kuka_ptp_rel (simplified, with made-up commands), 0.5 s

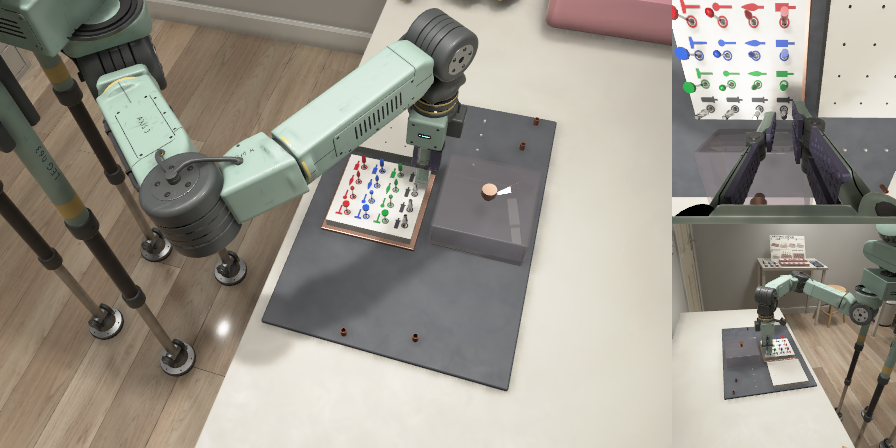R joints 44 99 -81 106 -77 97 -123, 692 79 845, -3 0 -100, -10 100 0, 18. Torso joints 563. Base. Camera 856 -524 1628, -27 48 -83, 92 40 -6

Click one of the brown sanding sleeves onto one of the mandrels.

PTP_REL {A1 -9.74, A2 2.24, A3 -0.29, A4 -12.19, A5 0.41, A6 1.60, A7 -2.00}
